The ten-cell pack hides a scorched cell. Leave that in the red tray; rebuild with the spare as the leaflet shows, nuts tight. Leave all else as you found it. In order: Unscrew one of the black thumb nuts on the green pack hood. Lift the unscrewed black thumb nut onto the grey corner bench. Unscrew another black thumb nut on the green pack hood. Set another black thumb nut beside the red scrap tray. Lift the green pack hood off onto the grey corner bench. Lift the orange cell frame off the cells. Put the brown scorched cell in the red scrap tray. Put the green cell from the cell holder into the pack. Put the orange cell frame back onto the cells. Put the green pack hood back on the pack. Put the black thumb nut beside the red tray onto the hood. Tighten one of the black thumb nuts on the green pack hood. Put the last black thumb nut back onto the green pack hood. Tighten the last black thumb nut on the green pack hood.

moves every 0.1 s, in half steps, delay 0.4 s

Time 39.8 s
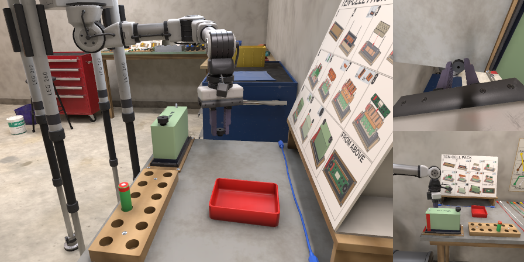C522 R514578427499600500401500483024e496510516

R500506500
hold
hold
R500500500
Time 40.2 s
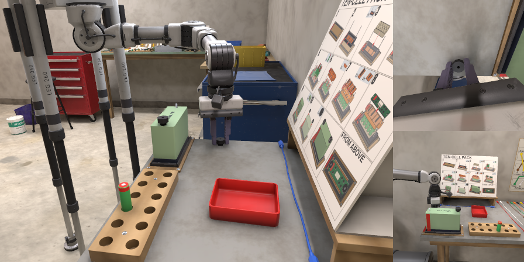C522 R514584427500600499400500492024e496515516

hold
hold
hold
R500500500500500500513
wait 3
R500496500
R500484500
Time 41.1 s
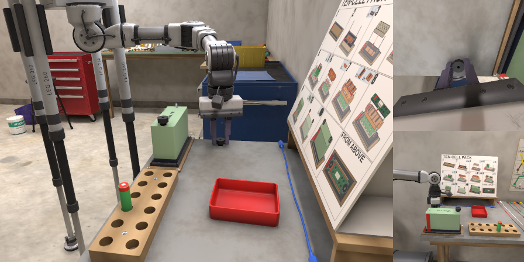C522 R514584427500600499400500492024e496515516

R498470499500502500500
R498462499500510500500
R500456500500524500500
R497448498502542501500
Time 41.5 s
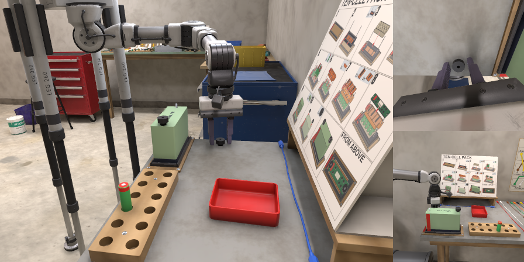C522 R514584427500600499400500492037e496515516

R492438494503562500500
R487428487500582500500
R478426483500594500500
R468430476500600500500
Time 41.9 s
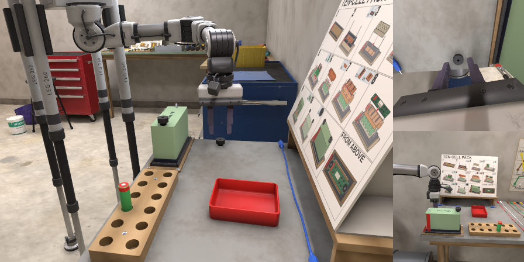C522 R514575427500600499400500505037e496511516

R463440469500602500500
R457452464500604500500
R452462461500604500500
R447470457500604500500
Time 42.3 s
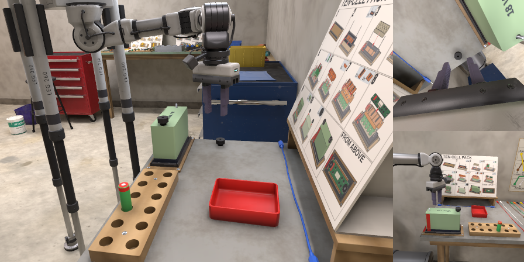C522 R510559424500600500422500563037e495504514

R444476454501604498500
R441484452501604498500
R441492449500600500500
R441500449502592501500
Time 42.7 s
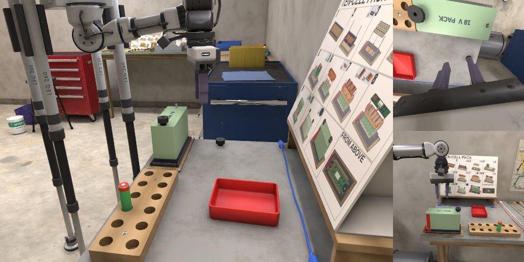C522 R500549416500600500489500599037e495500507

R446508456500580500500
R457520467500562500500
R473528479500542500500e498524476
R490532490500522500500
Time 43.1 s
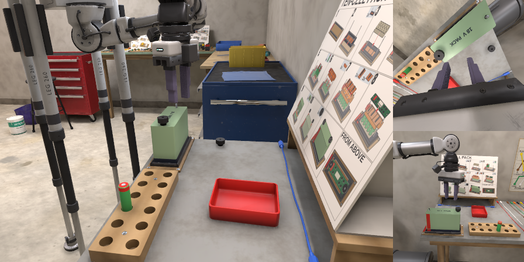C522 R487546405500600500561500579037e494500497

R500532497500510500500
R500530500
R500526500
R500516500
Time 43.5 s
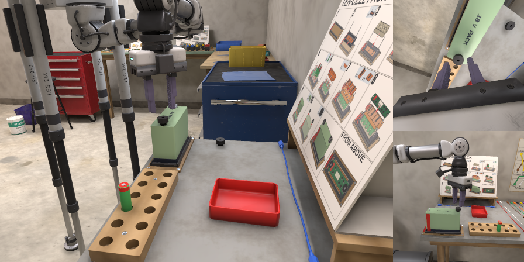C522 R479551399500600500588500548037e493503488

R500508500
hold
hold
R500500500500500500480
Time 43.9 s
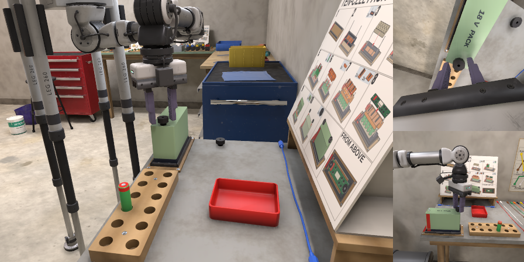C522 R479557399500600500589500545037e494506488

hold
hold
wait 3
R500500500500496500500
R500500500500460500500
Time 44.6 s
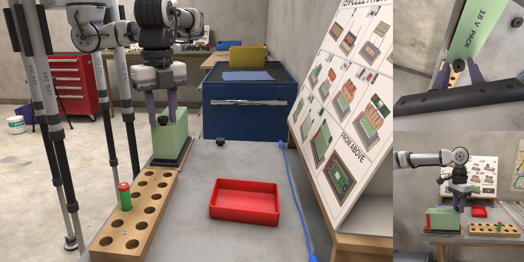C522 R479557399500600500589500546037e494507488

R500500500499414502500
R500500500499388502500
R500500500500382500500
R498500499500380500500
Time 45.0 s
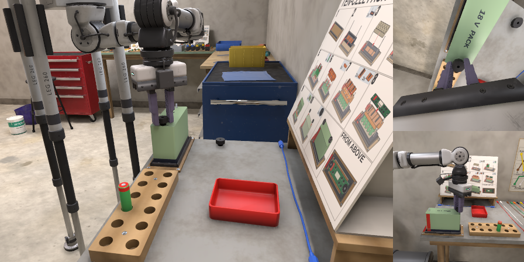C522 R479557399500600500589500546024e494507488

R498500499497380500500
R498500499498382499500e500498503
R498500499500382500500
R498500499497382500500
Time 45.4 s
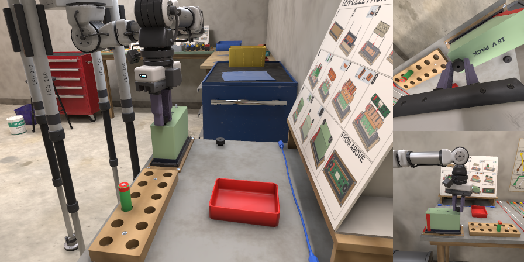C522 R480557399500600501534499594024e494505488

R498500499498382499500
R500500497498382499500
R500500497498382499500
R500500497498382499500
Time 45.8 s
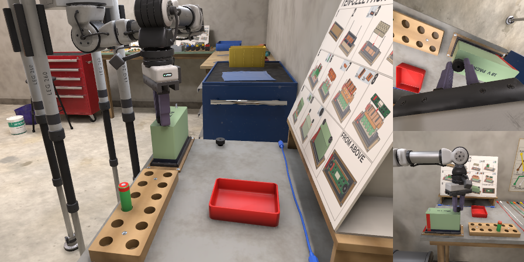C522 R480557399500600501448499585024e494504488

R500500497498382499500
R500500497498382499500
R502500497498382499500
R502500497500382500500
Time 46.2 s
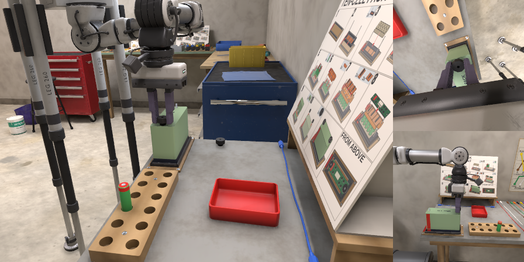C522 R479557399500600500401500513024e493501489

R502500497500380500500
R501500498500380497500e497486500
R501500498500382497500
R501500498500382500500
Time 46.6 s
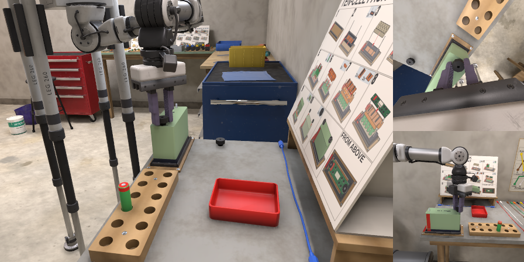C522 R479557399500600500427500432024e493497489

R501500498500382500500
R501500498500382500500
R501498498500384500500
R500498500500422500500
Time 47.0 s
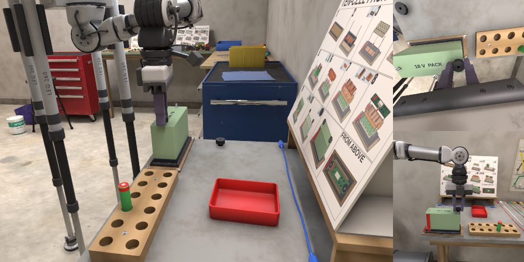C522 R479557399500600500507500400024e492494489

R500500500500468500500
hold
hold
R500500500500500500510
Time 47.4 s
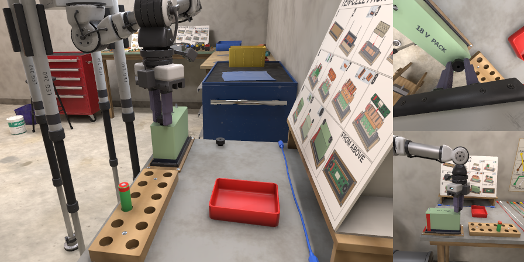C522 R479557399500600500582500442024e491489488

R500500500500500500509
hold
hold
R500500500500504500500
R500500500500540500500
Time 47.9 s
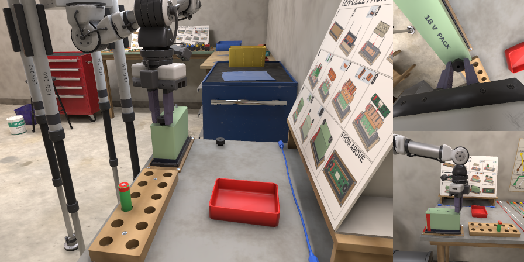C522 R479557399500600500589500454024e490488488

R502500501500586500500
R502500501500610500500
R500500500500614500500
R500500500500614500500e507528501
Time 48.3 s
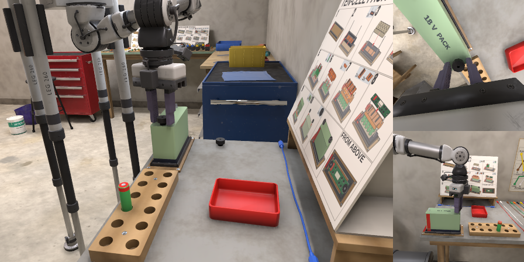C522 R479557399500600500587500450033e490488488

R500500500500616500500
R500500500500616500500
R500500500500616500500
R500500500500616500500
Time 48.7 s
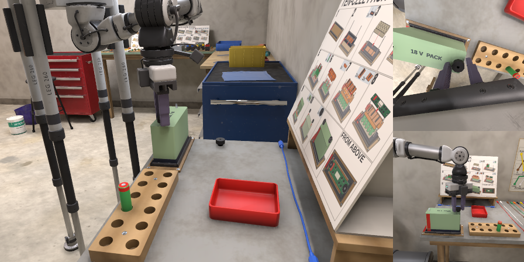C522 R479557399500600500524500403033e491492489

R500500500500616500500
R500500500500616500500
R500500500500616500500
R500500500500616500500
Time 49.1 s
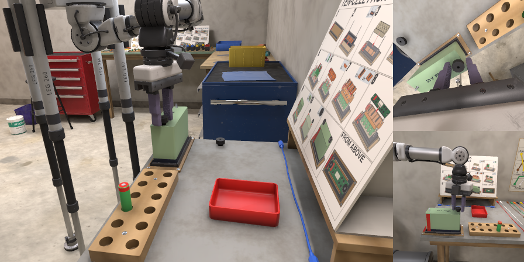C522 R479557399500600500441500419033e493497489

R500500500500614500500
R500500500500614500500
R500500500500616500500
R500500500500616500500
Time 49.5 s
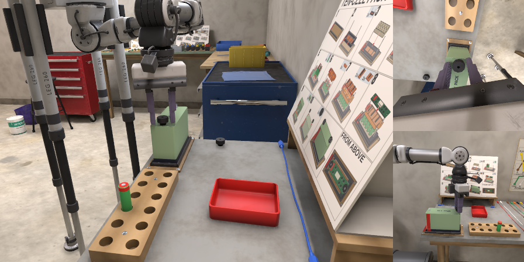C522 R479557399500600500400500493033e493500489

R500502500500616500500
R500502500500616500500e501516498
R500500500500616500500
R500498500500616500500
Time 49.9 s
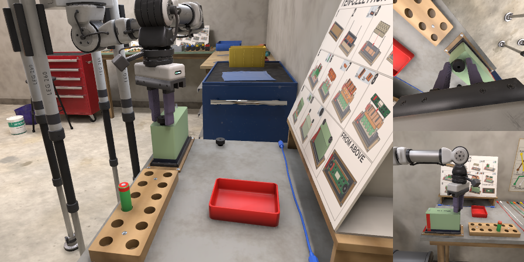C522 R479557399500600500430500571033e493502489

R502500501500616500500
R500500500500616500500
R500500500500616500500
R500500500500616500500
